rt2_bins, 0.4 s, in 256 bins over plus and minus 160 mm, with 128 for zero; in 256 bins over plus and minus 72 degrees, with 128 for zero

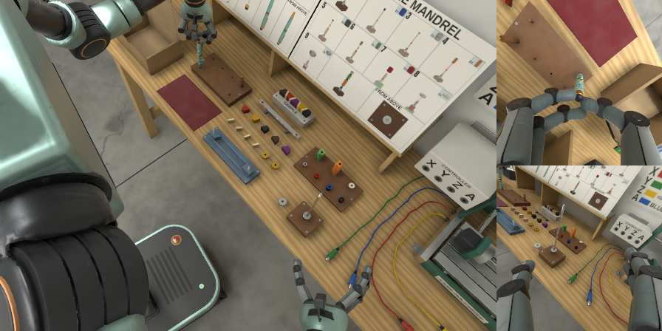R 408 -351 192, 75 55 -36, 66 -65 39, 126, tips 0 -75 146, 12 74 147, -12 74 147. L 512 429 141, 0 4 -100, -81 58 2, 0, tips 0 10 131, 12 -12 132, -12 3 127. Base. Camera 170 -336 927, 27 35 -90, 84 -54 4

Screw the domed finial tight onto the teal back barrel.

0 128 128 128 128 128 128 0 128 128 128 128 128 128 128 128 128 128 128 134 128 128 128 255 128 128 128 128 128 128 128 128 128 128 128 128
